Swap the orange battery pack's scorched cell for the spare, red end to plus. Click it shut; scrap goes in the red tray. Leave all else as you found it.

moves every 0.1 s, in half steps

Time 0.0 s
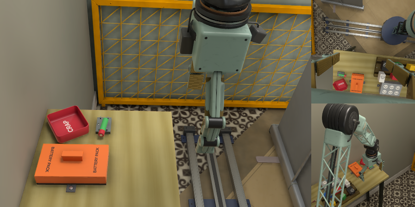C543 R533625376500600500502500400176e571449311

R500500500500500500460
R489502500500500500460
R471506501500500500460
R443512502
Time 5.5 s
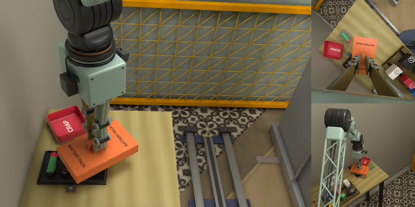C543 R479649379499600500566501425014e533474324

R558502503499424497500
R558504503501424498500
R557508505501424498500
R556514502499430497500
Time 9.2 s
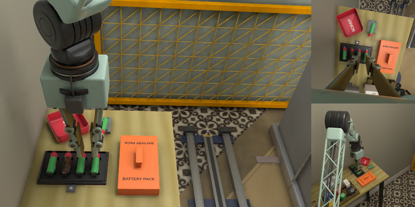C543 R469657378502600500600498503022e524481326

R413522495
R441528496
R466524499
R487516499
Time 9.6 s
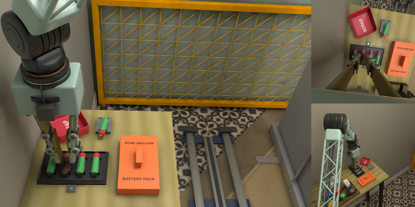C543 R457662378502600500600498503022e515489326

hold
hold
hold
hold
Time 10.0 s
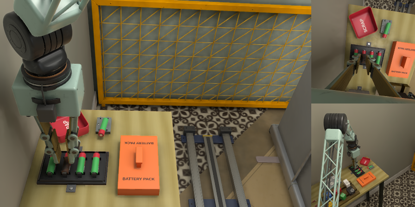C543 R457662378500600500600500503022e515488326

hold
R500508500
R502518501
R502526501
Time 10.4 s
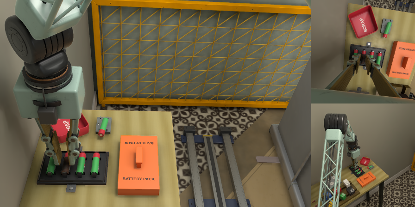C543 R457664378500600500600500503022e515489327

R500526500
R500524500
R500520500
R500510500
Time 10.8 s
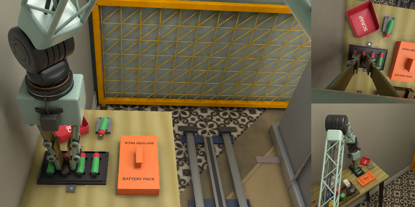C543 R457669378500600500600500503022e513492328

hold
R500500500
hold
R500500500500500500478
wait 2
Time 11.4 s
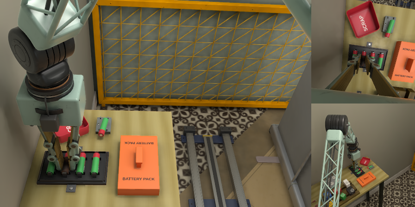C543 R457669378500600500600500503015e513493329

hold
hold
hold
hold
